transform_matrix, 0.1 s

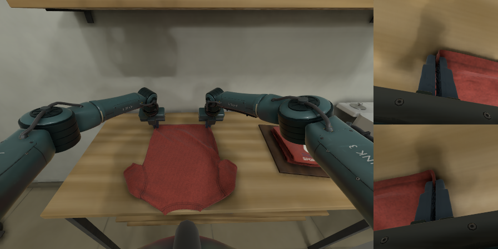R 688 -108 818, 35 1 -94, 3 -100 0, 3. L 685 158 819, 34 2 -94, 4 -100 0, 4. Base. Head 0 38. Camera 115 0 1270, 79 0 -61, 0 -100 0
right matrix: 0.937 0.027 0.348 0.688 0.025 -1.000 0.009 -0.108 0.348 0.000 -0.937 0.818; gripper: 0.003
left matrix: 0.939 0.038 0.341 0.685 0.034 -0.999 0.017 0.158 0.342 -0.005 -0.940 0.819; gripper: 0.004
base: 0.000 0.000 0.000
head: 0.002 0.662

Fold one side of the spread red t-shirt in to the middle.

right matrix: 0.937 0.036 0.348 0.688 0.026 -0.999 0.033 -0.107 0.349 -0.022 -0.937 0.822; gripper: 0.000
left matrix: 0.940 0.029 0.341 0.685 0.032 -0.999 -0.002 0.157 0.341 0.013 -0.940 0.827; gripper: 0.006
